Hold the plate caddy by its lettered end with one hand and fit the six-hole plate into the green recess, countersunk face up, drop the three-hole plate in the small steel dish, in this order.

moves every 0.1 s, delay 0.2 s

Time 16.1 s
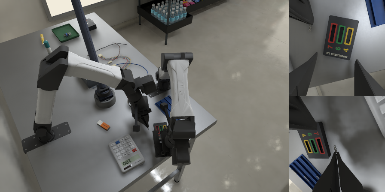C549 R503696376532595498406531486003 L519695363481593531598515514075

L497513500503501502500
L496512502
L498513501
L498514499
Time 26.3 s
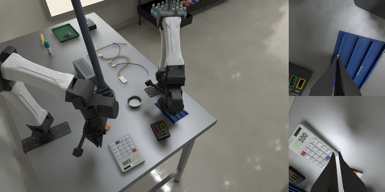C549 R457682344510599499401510508008 L520702402497600505579499562004

L501496499500505499500
L501493497498504499500
L501490497498502499500
L502487497
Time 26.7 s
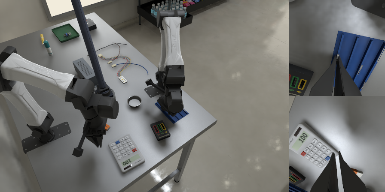C549 R457682344510599499401510508008 L520701403497600506581499558004

L502488497
L502490498
L502493498
hold
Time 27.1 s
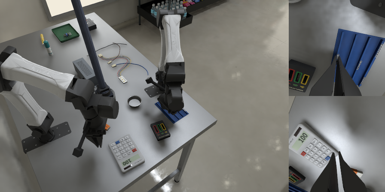C549 R457682344510599499401510508008 L520698402497600505582499557004

L501496498
hold
L500496499
L493492501499501500500
L484487504
L472482508499502500500
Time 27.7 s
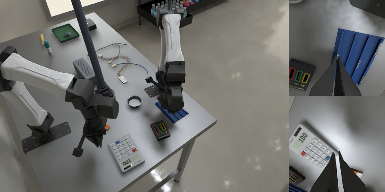C549 R457682344510599499401510508008 L520697402497600505582499557004

L463480512499503500500
L458485514501504499500
L455492515502504499500
L452497513501504499500
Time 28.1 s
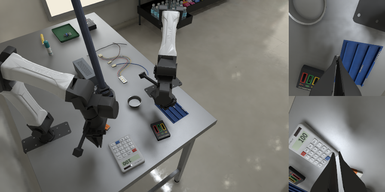C549 R457682344510599499401510508008 L511693406497600505584499555004

L452500511500504499500
L464508510
L480517508501501499500
L492522505500501498500
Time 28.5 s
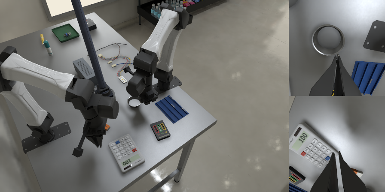C549 R457682344510599499401510508008 L493691411500600506587497549004

L500522502500500498500
L503519501500500498500
L502514500
L501509500
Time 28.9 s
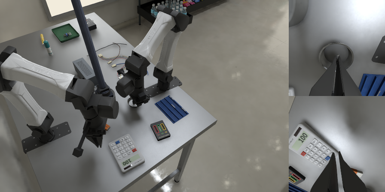C549 R457682344510599499401510508008 L488697413501600505588497548004

L501506500
hold
hold
L502503501500500499508
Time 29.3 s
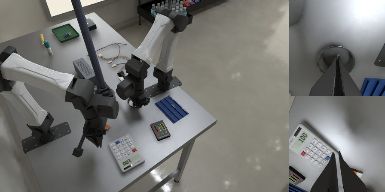C549 R457682344510599499401510508008 L488700413501600506588496548004

hold
L502503500
hold
L502501500
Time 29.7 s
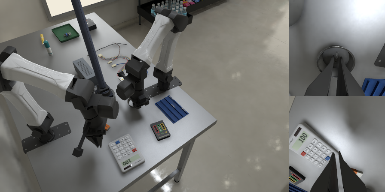C549 R457682344510599499401510508008 L488700413501600506588496548012

L502489498499500499500
L503474497498500500510
L505455495
L508445494497500501509
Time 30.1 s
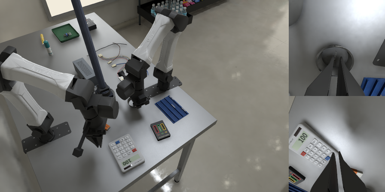C549 R457682344510599499401510508008 L489699413502600507588495548014

L510446496
L510455498499501500504
L509466499
L507475498
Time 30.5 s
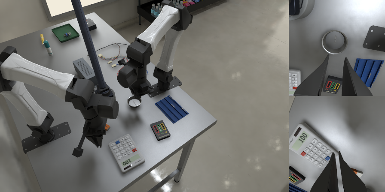C549 R457682344510599499401510508008 L491680412501600505588497548035

L505485499
L503492499
hold
hold
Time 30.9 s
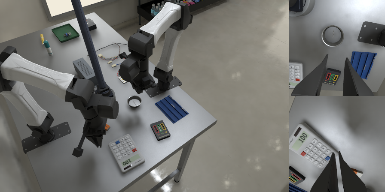C549 R457682344510599499401510508008 L493672412501600506588496547035

R497500501501499501532
hold
hold
hold
hold
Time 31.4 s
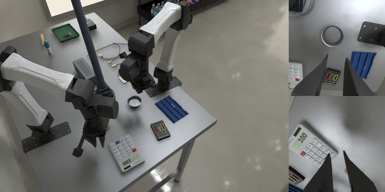C549 R457682344510600499401510507037 L493672412501600506588497548035

hold
hold
hold
hold
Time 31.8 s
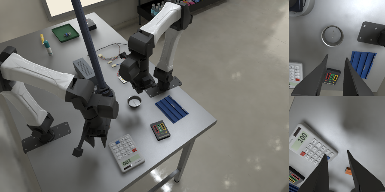C549 R457682344510600499401510507040 L493672412501600506588497548035

hold
hold
hold
hold
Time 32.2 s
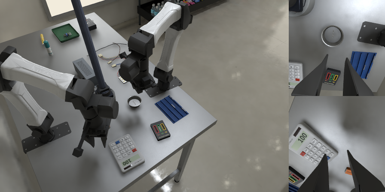C549 R457682344510600499401510507040 L493672412501600506588497548035

done
